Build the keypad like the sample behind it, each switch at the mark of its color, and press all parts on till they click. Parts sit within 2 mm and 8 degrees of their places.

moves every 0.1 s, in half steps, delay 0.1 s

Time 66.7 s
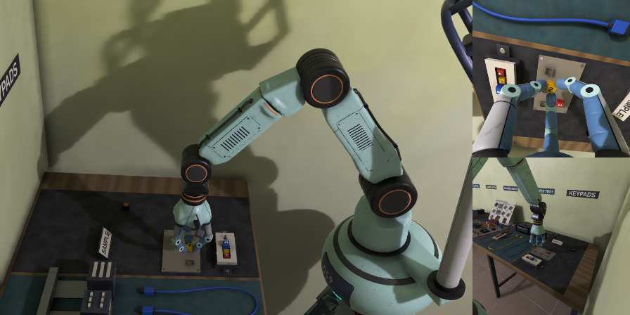C533 R503746515500600500414500551018t500483646i516509647m486508647e563621518

R566500521499592498500
R563500520499590498500
R557500521500582500500i496500498
R547500517500568500500
R535502511499552498500
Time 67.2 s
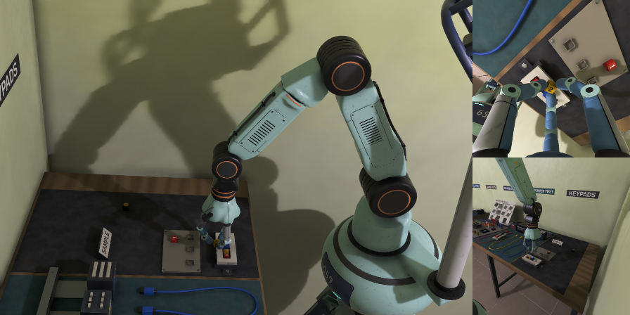C533 R518746520500600500470500596018t500483646i516509646m486508647e573614520

R523506507499532498500
R513510505502518499500
R505510502
R500508500
hold
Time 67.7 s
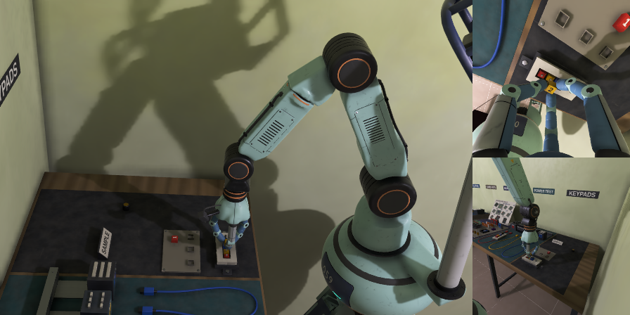C533 R523748522500600500492500600018t500483646i515509646m486508647e573614520

R500502500
hold
hold
Ri497499499m503498498
hold
hold
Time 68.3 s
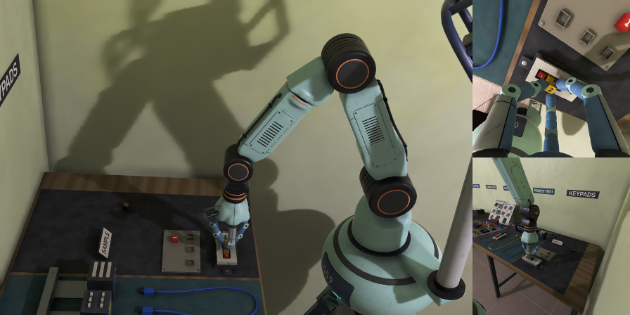C533 R523748522500600500492500600018t500483646i515509646m486508647e573614520

R499504498499498498500
R497508497500498496500
R497510497
R499510498
R502510499
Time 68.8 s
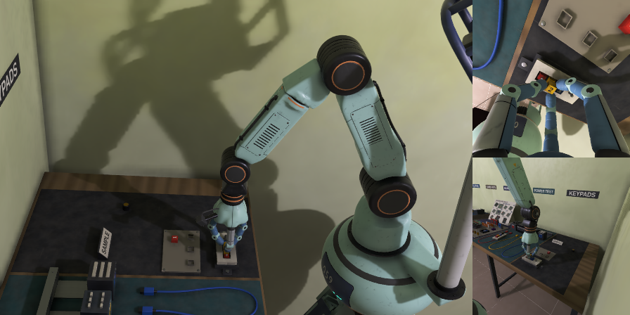C533 R522750521502600501491500600018t500483646i515509646m485508647e570616520

R500508500
R498506501
R500504500
R500504500
Rt500501500i498498500m503499499
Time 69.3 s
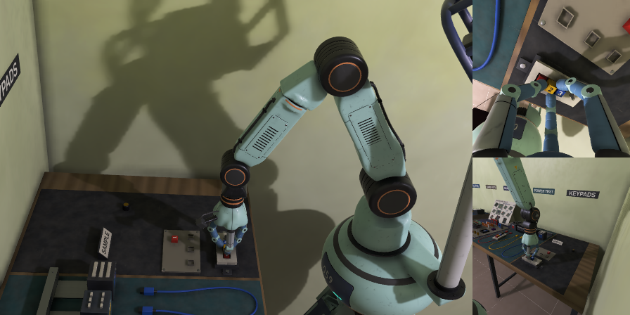C533 R522752521502600501491500600018t500484646i515509646m486508647e569617520

Ri499499500m501500500
Rt500499500i501501500m499501500
Rt500496500i503502500m497502500
hold
Ri501501500
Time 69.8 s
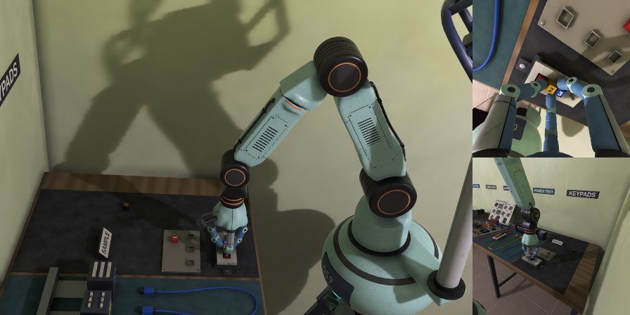C533 R522752521502600501491500600022t500482646i518511647m483509647e569617520

Rt500497501
Rt500496501
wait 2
R501492497t500495502
R501484497t500501502i496497500m505498500
R500482500
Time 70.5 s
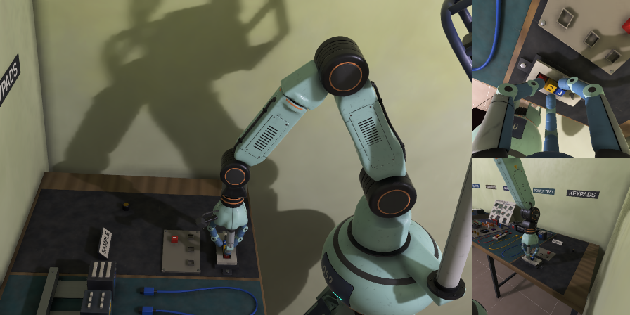C533 R522750521502600501491500600025t500479647i517511647m483509647e570616520

R500484500t500506500i496497500m505497500
R500490500499500503500t500506500i495497500m505497500
R502494499t500506500i495497500m505497500
R502496499t500506500i495497500m505497500
R499498498499500503500t500506499i495497499m505497499
